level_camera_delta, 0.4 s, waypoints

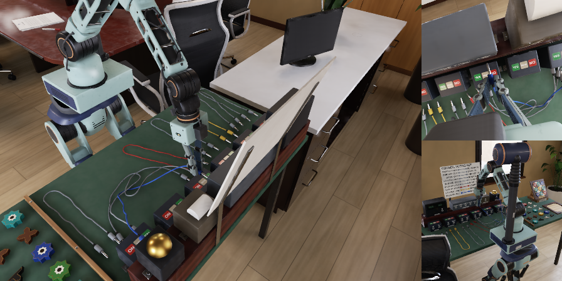R -21 685 635, 12 99 -10, -63 0 -78, 12. Base. Camera 833, 2 67 74, 100 -3 0

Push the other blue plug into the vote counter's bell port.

R503500499500500500488 B500500500
